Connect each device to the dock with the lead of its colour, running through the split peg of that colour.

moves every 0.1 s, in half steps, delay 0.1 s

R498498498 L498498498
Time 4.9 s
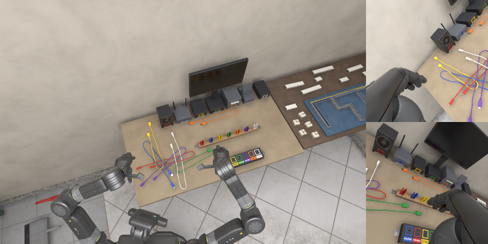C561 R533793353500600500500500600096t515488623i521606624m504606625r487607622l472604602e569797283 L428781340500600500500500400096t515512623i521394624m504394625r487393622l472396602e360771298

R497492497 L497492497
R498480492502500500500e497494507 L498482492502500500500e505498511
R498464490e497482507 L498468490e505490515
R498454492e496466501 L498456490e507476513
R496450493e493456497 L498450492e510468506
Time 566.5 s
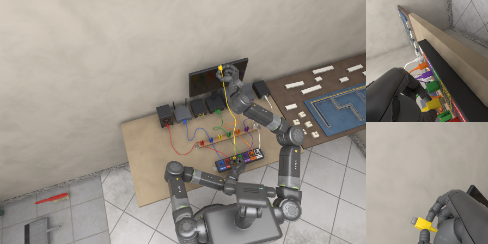C561 R537724446426512566567499575005t519532607i518560608m507545563r490543556l478542551e618759370 L566846375479540590402497479004t515467624i516441625m506455563r490457556l478459551e477811343

hold
hold
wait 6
L502500498504496499500
L502502498508490498500
L502502498510488500500
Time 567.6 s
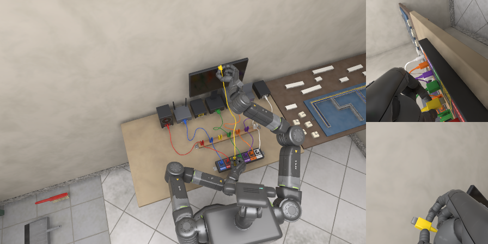C561 R537724446426512566567499575005t519532607i518560608m507545563r490543556l478542551e618759370 L567846375478538590403498477004t515467624i516441625m506455563r490457556l478459551e478812343

L502502498510490500500
L502506498506494499500
L499508496
L497510497
L498510498
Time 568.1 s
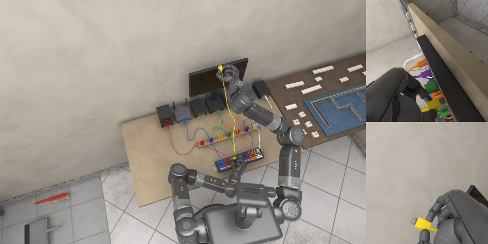C561 R537724446426512566567499575005t519532607i518560608m507545563r490543556l478542551e618759370 L567847375473533590404500471004t515467624i516441625m506455563r490457556l478459551e482816342

L498510498
hold
hold
hold
hold
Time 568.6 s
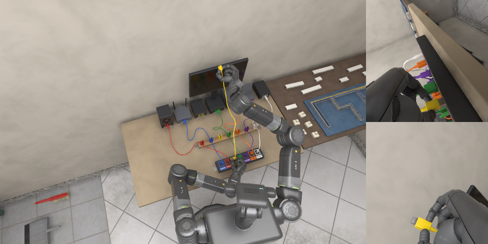C561 R537724446426512566567499575005t519532607i518560608m507545563r490543556l478542551e618759370 L567848375473533590404501471004t513466624i516441625m506455563r490457556l478459551e482817342

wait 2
Lt506479492
hold
L496506499
L498496498
Rt499505497 L500482498500500500500e503486505
L502480498
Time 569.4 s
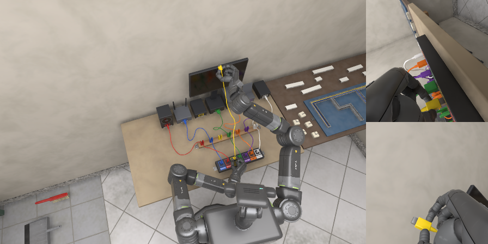C561 R537724446426512566567499575005t519532607i518560608m507545563r490543556l478542551e618759370 L567847375473533590404500471004t515467624i516441625m506455563r490457556l478459551e482816342

hold
hold
hold
hold
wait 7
L496502499499502504500
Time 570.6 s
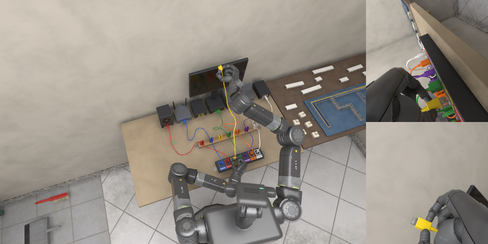C561 R537724446426512566567499575005t518532607i518560608m507545563r490543556l478542551e618759370 L567845375473533590404500471004t516467624i516441625m506455563r490457556l478459551e482815343

L494506499498502509500
L496508499
L498510498
L499510496
L497510497
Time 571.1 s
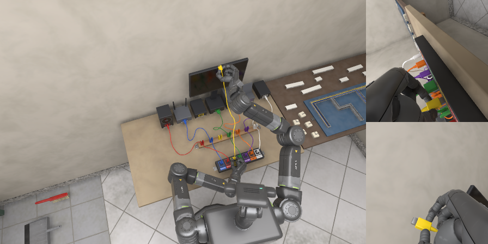C561 R537724446426512566567499575005t518532607i518560608m507545563r490543556l478542551e618759370 L567847376472533590404496472004t516467624i516441625m506455563r490457556l478459551e482815343

hold
hold
L498504498
hold
hold
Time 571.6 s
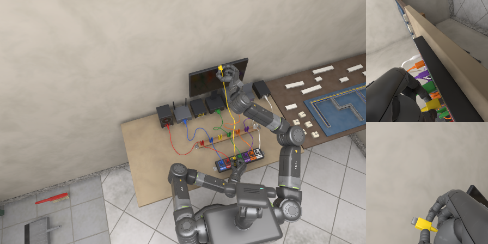C561 R537724446426512566567499575005t518532607i518560608m507545563r490543556l478542551e618759370 L567848375472532591404497472004t515466624i516441625m506455563r490457556l478459551e482815343

hold
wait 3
L498504498498500498500
L496504499497500497500t505468485i506531484r499500500
L495506497497500497500t507462480i508536479
L495510497t507461479i508538478
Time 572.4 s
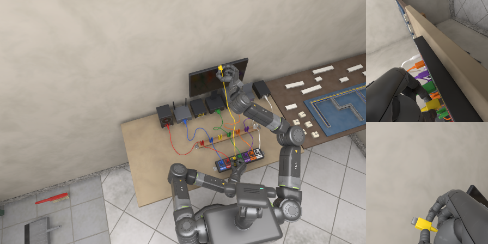C561 R537724446426512566567499575005t518532607i518560608m507545563r490543556l478542551e618759370 L567848375473533590404498472003t515466624i516441625m506455563r490457556l478459551e482815342

L496512499r500499500
L496514499
L495514497
L493514497t510464480
L494512499
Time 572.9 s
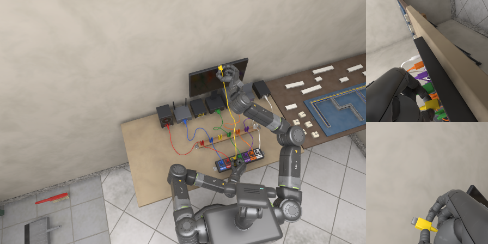C561 R537724446426512566567499575005t518532607i518560608m507545563r490543556l478542551e618759370 L567849375474534590404499472002t512464623i515439626m506455563r490457556l478459551e481816342

L494512499498500500500
hold
L495510497
hold
Lt511464481i509540477
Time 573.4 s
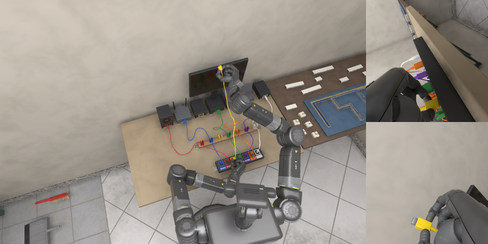C561 R537724446426512566567499575005t518532607i518560608m507545563r490543556l478542551e618759370 L567850375474534590404499473002t512464623i515439626m506455563r490457556l478459551e481817342

hold
hold
hold
hold
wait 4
L497510497500500498500t512464480i509539477
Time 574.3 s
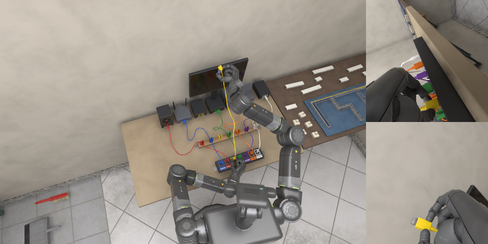C561 R537724446426512566567499575005t518532607i518560608m507545563r490543556l478542551e618759370 L567850375474534590404499473002t513464623i515440625m506455563r490457556l478459551e481817342

L497508495500498490500
L498508492499498488500
L498508492500500492500
L499508496
L497506503498500500500
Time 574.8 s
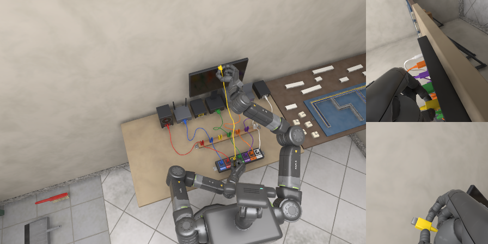C561 R537724446426512566567499575005t518532607i518560608m507545563r490543556l478542551e618759370 L567850375476534591404507472002t513465623i515440625m506455563r490457556l478459551e480819340

L495506507
hold
L498508500
L501508494
L502506489
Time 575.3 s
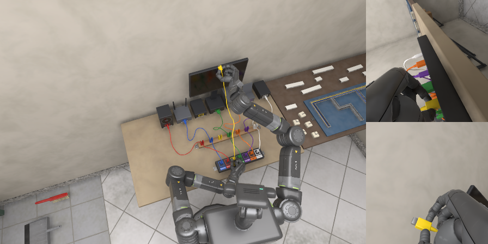C561 R537724445426512566567499575005t518532607i518560608m507545563r490543556l478542551e618759370 L566850376476534591404506472002t514465623i516440625m506455563r490457556l478459551e479818340

hold
L500508492
L499508496
L498506498
hold
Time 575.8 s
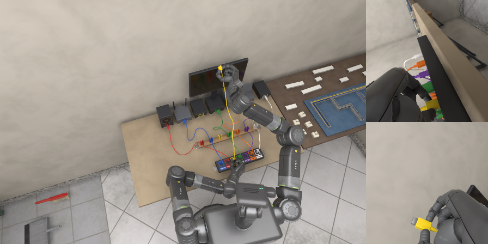C561 R537724446426512566567499575005t518532607i518560608m507545563r490543556l478542551e618759370 L566850375476534591404507472002t514465623i516440625m506455563r490457556l478459551e479819340

hold
L500508498
hold
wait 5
L500504498t508474489i505527488
L500502498t502494498i501507498
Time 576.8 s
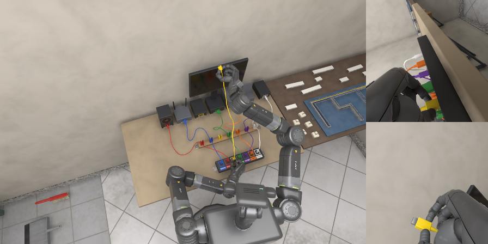C561 R537724446426512566567499575005t518532607i518560608m507545563r490543556l478542551e618759370 L566850375476534591404507472002t514465623i516440625m506455563r490457556l478459551e479819340

Lt500501500i500499500
L498498498t500501500i500499500
L498476498t501501500i500498500
L498448502t501502500i500498500
L496420519498500502500t500507500i499494500m500500502r500501502l500501501e493450522
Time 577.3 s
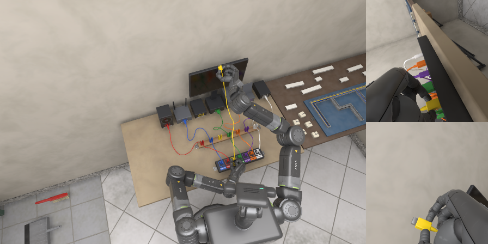C561 R537724446426512566567499575005t518532607i518560608m507545563r490543556l478542551e618759370 L566848375476535590404506472007t514468624i516437626m506455563r490457556l478459551e479818340

L490404539495502505500t500506500i499496499m500503504r500500504l501503503e486426528
L486396558493504508500i500497500m500500505r500501505l501502505e477414526
L484398567494504510500t501501501m500500504r500503505l501501503e476412520
L484400569494504510500m500499507r500503504l500500502e479412515
L486404565493504508500r500502503l500500504e482416510
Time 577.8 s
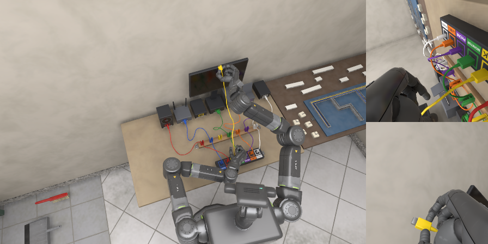C561 R537724446426512566567499575005t518532607i518560608m507545563r490543556l478542551e618759370 L564824387476537590403499474015t514474624i515432626m506456567r490458561l479461555e475800346

L487420552495504507500m500500505r500500502
L490440539497502505500r500500502
L494468520498502502500
L497488507r500500502
L498498498
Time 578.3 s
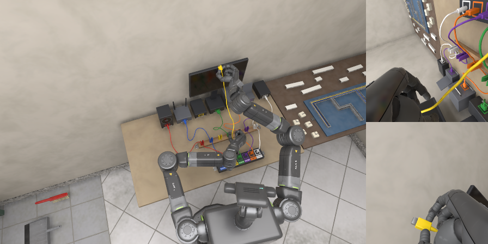C561 R537724446426512566567499575005t518532607i518560608m507545563r490543556l478542551e618759370 L562807400476540589403493477015t515474625i515432626m506456574r490460565l478461559e472784348

hold
hold
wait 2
L499500496
hold
hold
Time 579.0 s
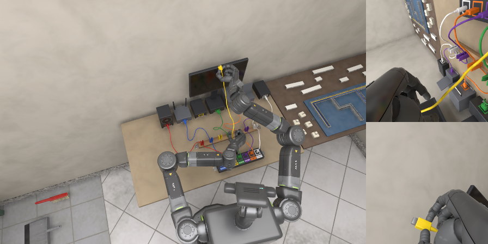C561 R537724446426512566567499575005t518532607i518560608m507545563r490543556l478542551e618759370 L561807400476540589403493477015t515474625i515432626m506456574r490460566l478461559e472784348

hold
L499494494t500494500i500506500
L498492492
Lt500494500i500507500
L499496496t500495500i501507500
Lt500495500i501507500
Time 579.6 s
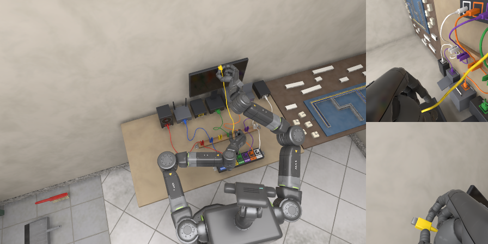C561 R537724446426512566567499575005t518532607i518560608m507545563r490543556l478542551e618759370 L561806399476539589403493477005t515468625i516439626m506456574r490460566l478461559e472784348

Lt500495500i501507500
Lt500494499i501507499
Lt500494500i501507499
Li501507498
Lt499494499
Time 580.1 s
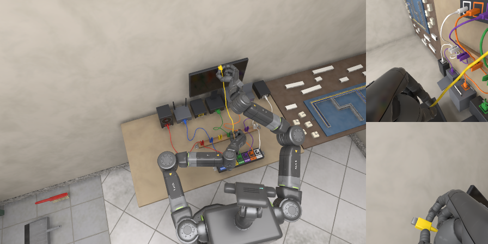C561 R537724446426512566567499575005t518532607i518560608m507545563r490543556l478542551e618759370 L561806399476539589403493477000t516462625i517446626m506456574r490460566l478461559e472784348

Lt499493499i500503499
Lt500491497i501510497r500499499
Lt501485494i503517494m500500497r500500497l501499498
Lt502480492i504523491
Lm500500497r500500497l501499497
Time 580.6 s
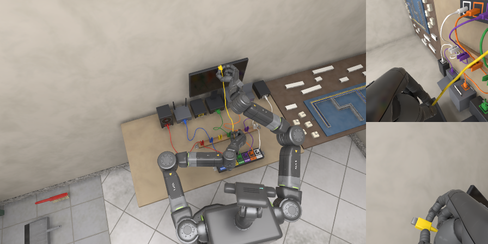C561 R537724446426512566567499575005t518532607i518560608m507545563r490543556l478542551e618759370 L561806399476539589403493477000t516461625i518446626m506456572r490460565l479461558e472784348

Lm500500497r500500497
L498496498m500500497r500500497l500500498
Lm500500497r500500497l500500498
Lm500500497r500500497l500500498
Lm500500497l500499498
Lm500500497r500499497l500499498
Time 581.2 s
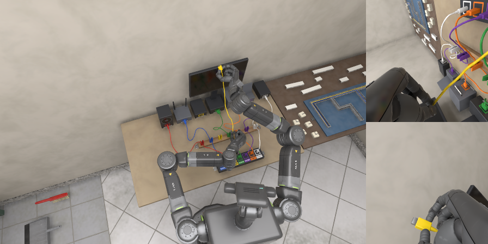C561 R537724446426512566567499575005t518532607i518560608m507545563r490543556l478542551e618759370 L561806399476539589403493477000t516461625i517446626m506456567r490460560l479460554e472784348

Lm500500497l500499498
Lm500499498l500499498
Lm500499498r500499499
hold
Lr499499499
Lr499499499
Lr499498499
hold
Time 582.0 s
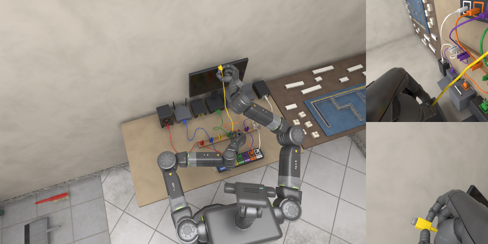C561 R537724446426512566567499575005t518532607i518560608m507545563r490543556l478542551e618759370 L561806399476539589403493477000t516461625i517446626m506455562r490458556l478458551e472784348

R498512498500500498500 L494512501493498497500
R497532503497502497500 L487532507480496492500
R495556507495504495500 L479556517466496487500
R494572510494506493500e501526506 L473572524457494483500
R494584511494506493500e503526505 L469584527451492480500
R494584511494506493500 L469588527451492480500
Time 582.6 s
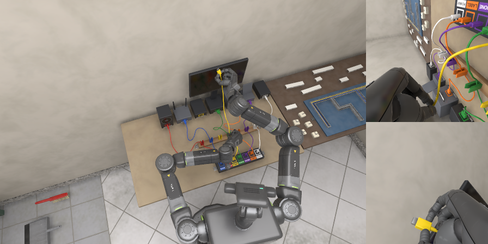C561 R537735447428516568568499573005t518532607i518560608m507545563r490543556l478542551e618763371 L558818402477560577403496475000t516460625i517446626m506455562r489457556l478458551e469789346

R496584511492506492500 L469586527451494480500
R494582510492506492500 L471584527453494480500
R495574507495506495500e493532506 L476576520464496485500
R497564503e501526504 L486568509480498492500e503526497
R500556498 L494558501491498496500e505524497
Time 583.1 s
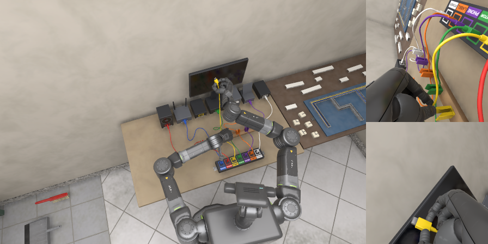C561 R536758451433525570572499569005t518532607i518560608m507545563r490543556l478542551e618772373 L551842409486589544405500470000t516460625i517446626m506455562r489457556l478458551e466798344

R502552498500500498500 L500552498
R498562502490502492500 L501538496500500500500
R495578507480508484500 L500518498
R495592513470512476500e466510503
R500604516465514473500e456508506 L498498498
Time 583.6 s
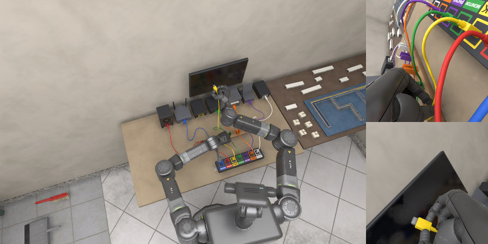C561 R536776452437533570574499567005t518532607i518560608m507545563r490543556l478542551e617778373 L550854409487591540405500469000t516460625i517446626m506455562r489457556l478458551e467803343

R518602517465512473500t500506497e466510505
R538598516467512472500t500505498e484516501
R548576514475510479500t500506497e494512501
R541558509480508484500t500505497
R526532505488504490500
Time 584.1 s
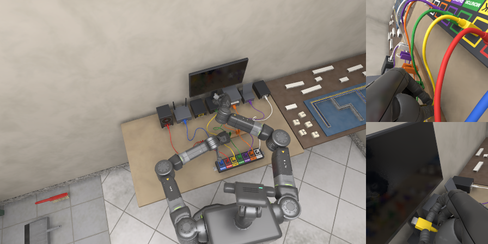C561 R543803457456565561581500559005t518532607i518560608m507545563r490543556l478542551e611781374 L550854409487591540405500469000t516460625i517446626m506455562r489457556l478458551e467803343

R508510500t500505498
R502498498
R499496496
hold
Lt501481492i503520492
Lt500490496i501511496m500501504r500502502l501501502
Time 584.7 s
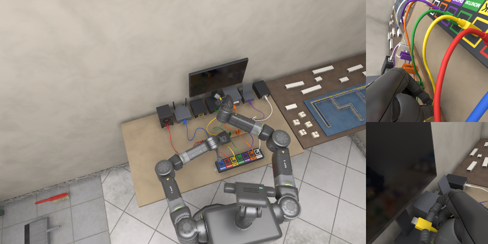C561 R546808457460570558582499557005t518532607i518560608m507545563r490543556l478542551e612782374 L550854409487591540405500469000t516460625i517446626m506455562r489457556l478458551e467803343

Lt499503499i499497499m500500507r500501504l501503504
Lt499510499i498489499m500501510r500502509l501502507
Lt500512500i499487499m500501508
Lt500511500m500501504r500501505l500500504
Lt500504500i500496500m500500502
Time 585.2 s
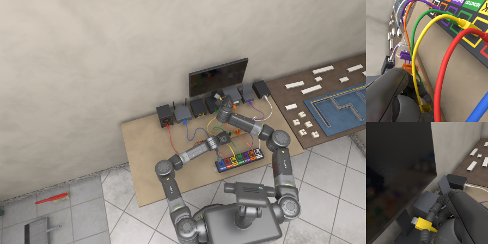C561 R546808457460570558582499557005t518532607i518560608m507545563r490543556l478542551e612782374 L550854409487591540405500469009t515470624i515436625m506457573r490459564l479460558e467803343

Lr500500501
Lt500499500
hold
L500490498
L502466498
L495436495
L479412488
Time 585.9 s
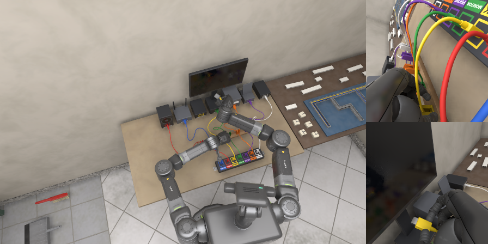C561 R546808457460570558582499557005t518532607i518560608m507545563r490543556l478542551e612782374 L550851409487591540405500469012t515472624i515434625m506457574r490459566l478461559e467802343

L458408476
L430424460e428456471
L407446449
L397454443
L397456443
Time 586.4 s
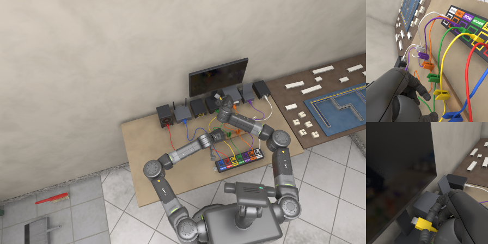C561 R546808457460570558582499557005t518532607i518560608m507545563r490543556l478542551e612782374 L536832402487591540405500469012t515472624i515434625m506457574r490459566l478461559e452791338

L397456443
L397458443
L397456443e428474413
L397456443e435472408
L400456444
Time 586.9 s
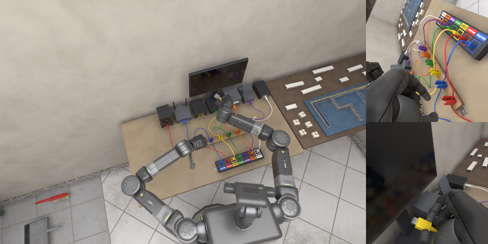C561 R546808457460570558582499557005t518532607i518560608m507545563r490543556l478542551e612782374 L509820387487591540405500469012t515472624i515434625m506457574r490459566l478461559e429786317

L400456444
L404458447
L409460450
L426468461
L451476472
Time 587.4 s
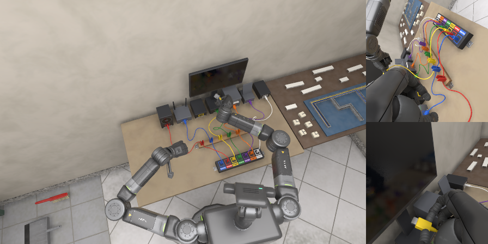C561 R546808457460570558582499557005t518532607i518560608m507545563r490543556l478542551e612782374 L483809373487591540405500469012t515472624i515434625m506457574r490459566l478461559e417782291

L476488485
hold
hold
hold
hold
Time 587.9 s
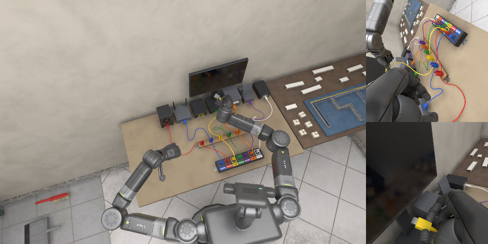C561 R546808457460570558582499557005t518532607i518560608m507545563r490543556l478542551e612782374 L476806369487591540405500469012t515472624i515434625m506457574r490459566l478461559e415781285

hold
L504496499
hold
L504498499
L504498499
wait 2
R504498499
R506498499 B500501500
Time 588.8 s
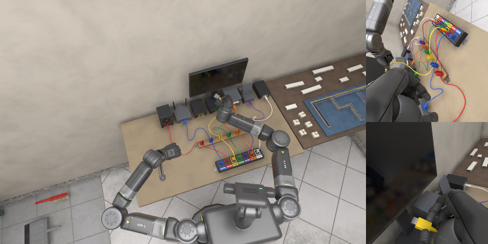C561 R546808457460570558582499557005t518532607i518560608m507545563r490543556l478542551e612782374 L476806370487591540405500469012t515472624i515434625m506457574r490459566l478461559e415781285

R510498498 B501502501
R512496497 B501504501
R514498499500502500500 B501505501
R518498498 B501506501
R520498498 B502506502
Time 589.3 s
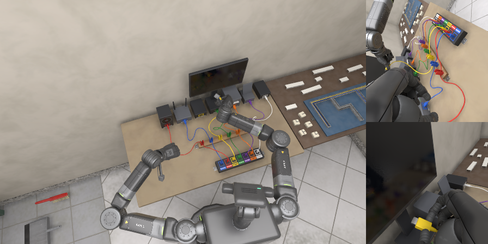C561 R546808457460570559582499557005t518532607i518560608m507545563r490543556l478542551e611782374 L474806370487591540405500469012t515472624i515434625m506457574r490459566l478461559e414781285

R524498497 B502507502
R526498498 B502508503
R528498498500502500500 B502510503
R528498496 B503511503
R532498497 B503511503
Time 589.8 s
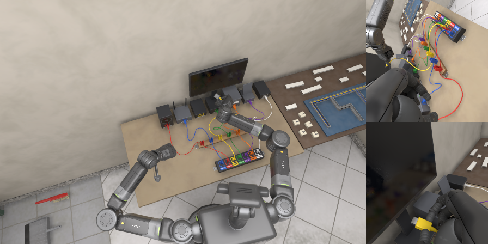C561 R546808457460570559582499557005t518532607i518560608m507545563r490543556l478542551e611783374 L469806369487591540405500468012t515472624i515434625m506457574r490459566l478461559e410781284

R534498499 B503512503
R538498498500502500500e531496493 B503513504
R538496496e531494493 B504513504
R536496496500502500500e529498494 B504513504
R541500499e529502494 B504514504
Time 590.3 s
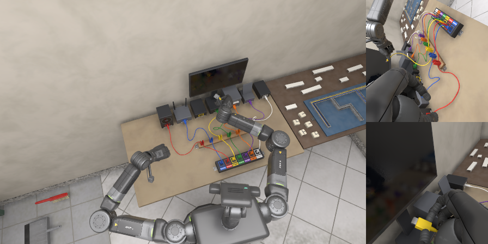C561 R546808457460570559582499557005t518532607i518560608m507545563r490543556l478542551e611783374 L461806368486591540406500467012t515472624i515434625m506457574r490459566l478461559e403781282

R543498499500502500500e533500491 B504515504
R544496496 B504516504
R546496496500502500500 B504517505
R544498496 B504516505
R544498496500502500500 B504516505
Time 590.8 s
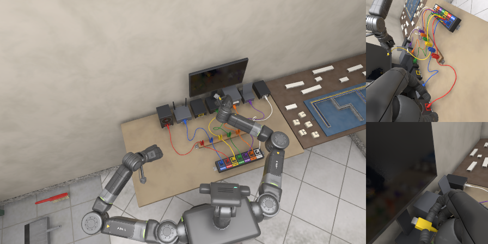C561 R545808457460571558582499557005t518532607i518560608m507545563r490543556l478542551e610783373 L451806367486591539406500465012t515472624i515434625m506457574r490459566l478461559e394781281

R551500497 B504517504
R549498498500502500500 B504517504
R547496498e535496484 B504517505
R547496498500502500500e533494484 B505517505
R547498498e531496485 B505517505
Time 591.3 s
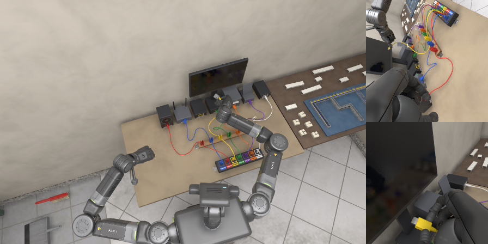C561 R545808457460571558582499558005t518532607i518560608m507545563r490543556l478542551e608784370 L440806366485591539407500464012t515472624i515434625m506457574r490459566l478461559e385781278

R546500496500502500500 B504517505
R546498496 B504517505
R544496496500502500500 B504516504
R544496496 B504516504
R542498497500502500500 B504515504
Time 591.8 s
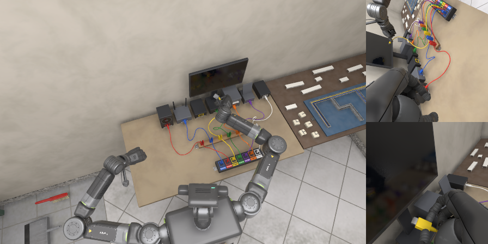C561 R545808457460571558582499557005t518532607i518560608m507545563r490543556l478542551e606783367 L429806364484591539407500462012t515472624i515434625m506457574r490459566l478461559e376781276

R542498497 B504515505
R538498498500502500500 B504514504
R538498498 B503513504
R536498498 B503513504
R534498499e521494485 B503513504
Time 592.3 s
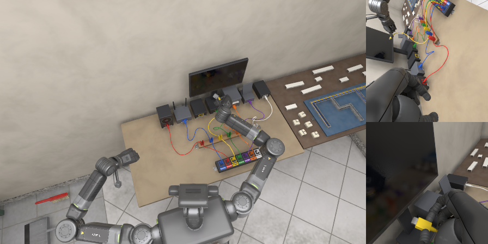C561 R545808457460571558582499558005t518532607i518560608m507545563r490543556l478542551e603784364 L420806363484591539408500461012t515472624i515434625m506457574r490459566l478461559e368781273

R532498497500502500500e519492486 B503512503
R528498498 B503510503
R526498498 B503509503
R526498498 B503509502
R524498497 B502508502
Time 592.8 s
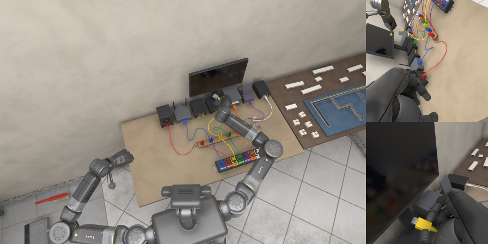C561 R544808457460571558582499558005t518532607i518560608m507545563r490543556l478542551e601783362 L413806361483591538409500460012t515472624i515434625m506457574r490459566l478461559e361781271

R520496496500502500500 B501507502
R516496497 B501506502
R514498497 B501505501
R512498499 B501504501
R510498500 B501503501
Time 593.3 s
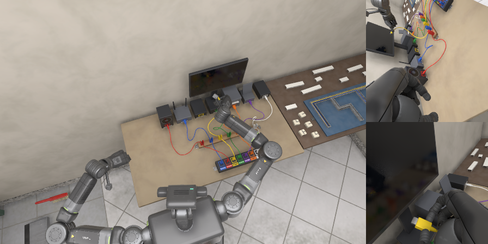C561 R544808457460571558582499558005t518532607i518560608m507545563r490543556l478542551e599783360 L409806360483591538409500459012t515472624i515434625m506457574r490459566l478461559e358781270

hold
hold
hold
R489516488498504498500
R474536475495508497500
